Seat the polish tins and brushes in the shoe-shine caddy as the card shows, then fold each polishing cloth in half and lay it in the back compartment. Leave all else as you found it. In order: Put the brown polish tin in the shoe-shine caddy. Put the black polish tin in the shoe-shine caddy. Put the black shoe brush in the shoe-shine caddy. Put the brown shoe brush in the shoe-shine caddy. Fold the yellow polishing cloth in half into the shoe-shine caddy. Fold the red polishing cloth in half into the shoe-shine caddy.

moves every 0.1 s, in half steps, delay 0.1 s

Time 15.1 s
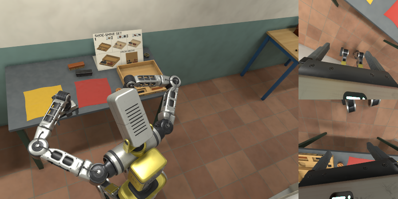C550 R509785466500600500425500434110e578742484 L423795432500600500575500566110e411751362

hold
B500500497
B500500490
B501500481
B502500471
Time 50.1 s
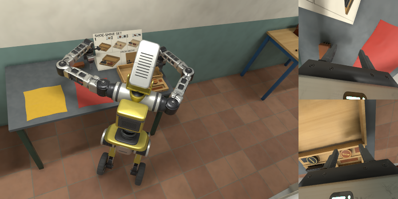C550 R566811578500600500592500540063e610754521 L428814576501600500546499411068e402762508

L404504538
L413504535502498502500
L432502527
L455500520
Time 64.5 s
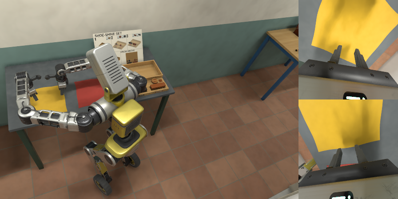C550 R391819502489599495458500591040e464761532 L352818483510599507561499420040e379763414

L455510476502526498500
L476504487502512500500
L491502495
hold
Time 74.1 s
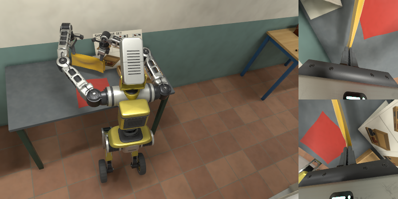C550 R455785564486599502516500599002e531744545 L403785572513599498485500401002e406750505

hold
R504500501 L504500501
R526500501500498500500 L526500499500498500500
R552500505500496500500 L551500497500496500500
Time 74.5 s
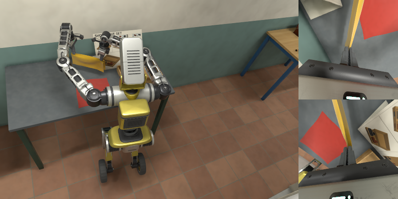C550 R456785564486599502516500599002e534743547 L404785572513599498485500401002e406750504

R579500512500492500500 L575500494500492500500
R593500514498488500500 L590500492500488500500
R599500515498486500500 L596498490500486500500
R601500515500484498500 L598498489500484498500e502498502
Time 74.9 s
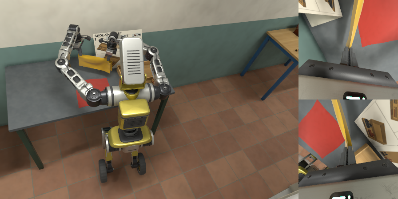C550 R473785567486599501509500600002e553744554 L421785571513599499492500400002e404752503

R601500517500484498500 L600500489500484498500e507494507
R599498517498484500500 L600500489500484498500
R599500517498484500500 L600500489498484500500
R599500517500484498500 L600500489498484500500
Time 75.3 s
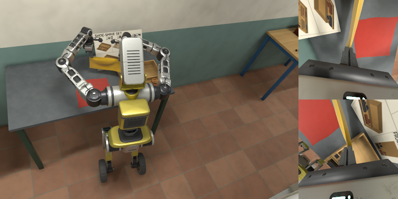C550 R492785570486599500499500600002e569746555 L440785569513599501503500400002e405751505

R597500517500484498500 L600500489500484500500
R597500517500484500500 L600500489500484498500e531492526
R597500517498484500500 L600498489500484498500e539484529
R597498517498486498500 L600498489500484500500
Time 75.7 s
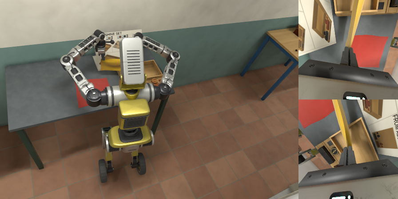C550 R516785574486599498485499599002e592749552 L464785566514599502516500401002e414749512

R595500516500486498500 L600500489500486500500
R595500516500484500500 L602500489500486500500
R595500516500484500500 L602500489500484500500
R595500516500484498500 L602500489500484500500
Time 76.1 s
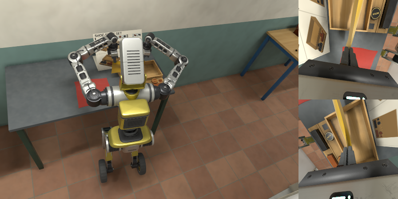C550 R537785577486599496474500597002e606753545 L487785563513599504527500404002e426747519

R595500516500484498500e551504464 L602500489500484498500e569484527
R593502516500486500500e549504464 L600502491500486498500e572484524
R581516513500490500500 L588516493500488500500e562496518
R563534508500492498500 L569534495500492500500e554510517
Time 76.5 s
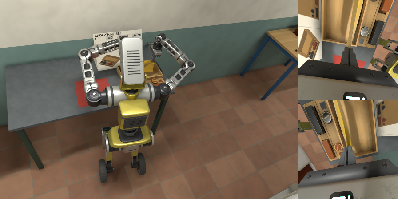C550 R557785581486599495464500593002e617754538 L508786561512599505538500407002e441745524

R538550505 L538550499e527522512
R513560506 L514560504e505528507
R496558518 L494558517
R486552532 L486552532
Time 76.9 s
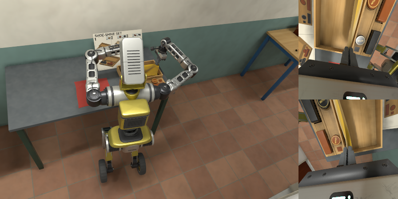C550 R564795582487599495461500592002e620758535 L516795561512599505540500408002e445748526

R480546542 L480546542
R480544546 L478544547
R480542548 L478544547
R480544548 L480544546
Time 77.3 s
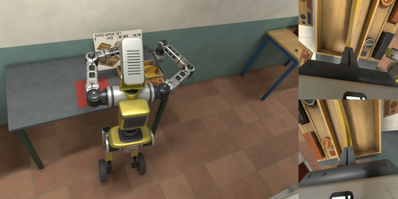C550 R559807591487599494461501592002e613762541 L512807571513599505540500408002e445756527

R480546546 L480544544
R482546542 L480544542
R485540536 L483542536
R488536529 L488538531
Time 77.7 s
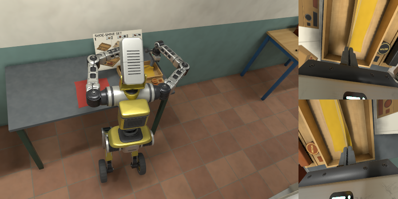C550 R556815600487599494461501592002e607764546 L508815579513599505540500408002e447761528

R489534525 L488534527
R489536525 L489534525
R491536523 L489536523
R491534521 L491534521
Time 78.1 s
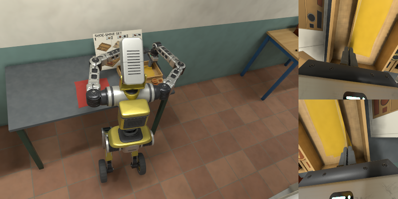C550 R553824606487599494461500592002e599768550 L505824586513599505540500408002e451767528

R494520513 L494520513
hold
R502502500
hold
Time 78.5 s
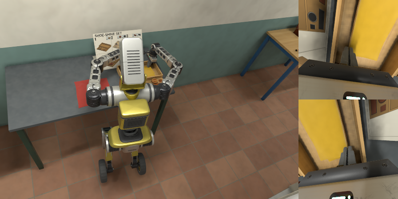C550 R552827609487599495461500592002e597769551 L504828588513599505540500408002e453768528

hold
R497502508 L495502509
R492500517 L492502517
R491500521 L491500521
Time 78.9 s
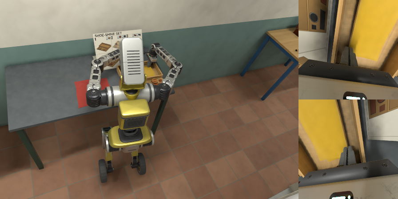C550 R551828610487599494461500592002e595769551 L503828590513599505540500408002e454769529

R491500519 L491500521
R494500513
L497500504
hold
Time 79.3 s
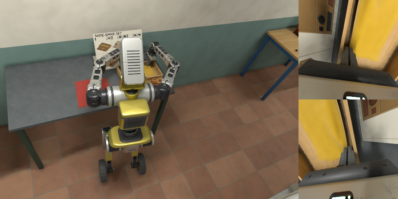C550 R550828613488599494461500592002e591769553 L502828592513599505540500408002e457769529

hold
R503476492502500500500 L503476492502498500500e486478502
R508452483 L509452481
R512438473e538470485 L512438471
R514440470e536466487 L514440470
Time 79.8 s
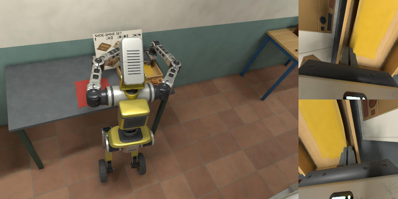C550 R551821611487599496461499592002e597766551 L503821590512599507540501409002e452763529

R517444466e537474483 L514444468
R517448462 L517448462
R518452458 L518452456
R520456454 L520456452
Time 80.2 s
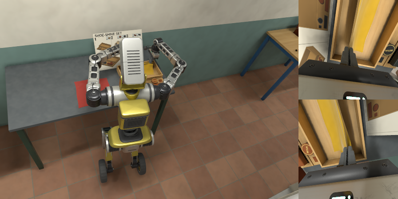C550 R555809603487599496461499592002e605761547 L507809582512599507541501409002e448757528

R521462450 L521462450
R523468451 L523468451
R523476451 L521478450
R520484452 L520484452
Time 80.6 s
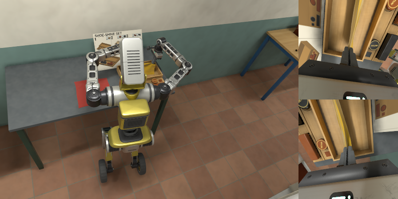C550 R559801592487599496461499592002e614759540 L511802571512599506541501409002e445753527

R520490452 L520490454e496484497
R520492456 L518492458
R512496473 L512496473
R503498492 L503498490
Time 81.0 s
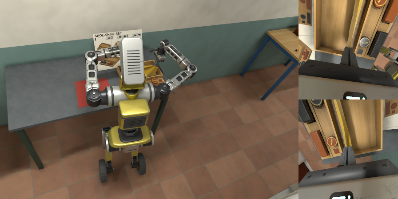C550 R563799582487599496461499592002e620759535 L515799562512599506540501409002e444750526

hold
hold
R500500500
hold
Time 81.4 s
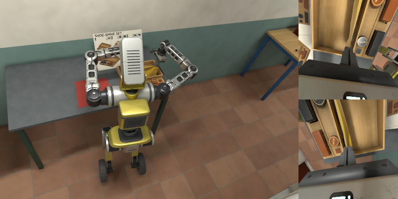C550 R563799582487599495461500592002e620759535 L515799562512599506540501409002e444750526

hold
hold
hold
hold
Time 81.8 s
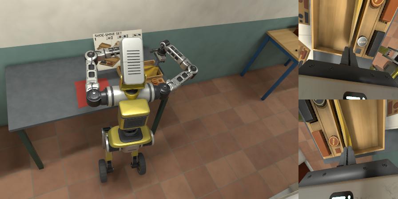C550 R563799582487599495461499592002e620759535 L515799562512599506540501409002e444751526

hold
R497516508 L497516508
R494530517 L494530515498500500500
R488532527 L488532527
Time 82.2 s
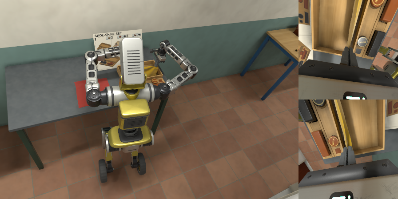C550 R563801583487599495461500592002e619760536 L515802563512599506540500409002e444753527

R485526534 L483526534
R483524538 L483524538
R483526540 L483526540
R485530538 L483530538
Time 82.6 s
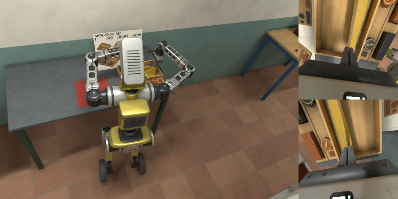C550 R560807591487599495461500592002e613762541 L512807570513599505540499408002e445756527

R485532536 L485532538
R485534536 L485534536
R485534536 L483534534
R486536532 L486534530
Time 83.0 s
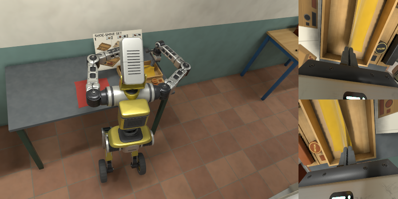C550 R556814599487599495461500592002e607764546 L508814578513599505540499408002e447761528

R488536529 L488536529
R491536525 L488536527
R491536521 L489536523
R492536517 L492536517e512514502
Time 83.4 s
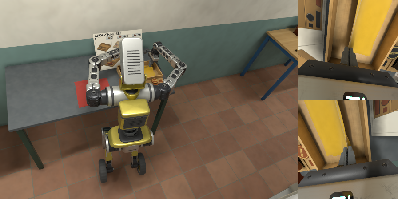C550 R554822605487599495461500592002e601767549 L506822584513599505540499408002e450766528

R494534513 L494534513e512512502
R497520508 L497522508
hold
R500500500
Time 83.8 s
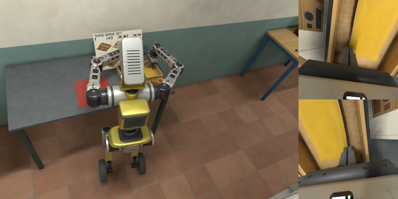C550 R553828607487599495461500592002e599769550 L505828587513599505540500408002e452767528

hold
R500502500500500500511 L500500500500500500511
R500500500498500500500
hold
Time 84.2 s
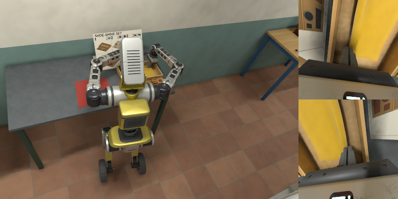C550 R553828607487599495461499592013e599769550 L505828587513599505540500408012e452767528

hold
R500494500 L500494500
R500470500 L498468500
R496444497500500500527e502470502 L495442493500500500527
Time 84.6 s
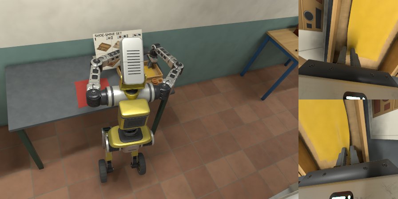C550 R553827607488599494461500592013e599768550 L505827586513599505540500408013e451766528

R482432484 L478438471
R466436467 L457452446
R446452449 L441470426e399474473
R434472435 L435486415500502500500
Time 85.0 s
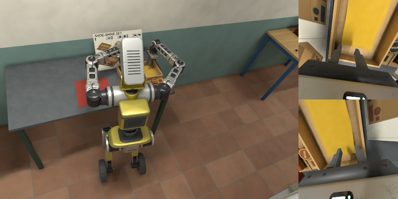C550 R547813602487599495461500592040e600762549 L498815579513599506540500408040e436760525

R427488430500502500500 L431496410
R423496429 L431500412498504500500
R423500427498502502500 L427502414
R425500426 L424506417
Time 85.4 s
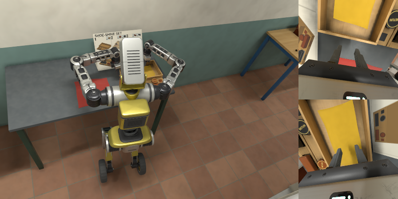C550 R531811587488599495462500593040e598762551 L483814560513599506538501408040e414759514

R423500427 L420506421498502500500e419496425
R423500427500502500500 L417508425
R423500427e454494516 L415508426498504500500
R425500428e448488515 L415510428
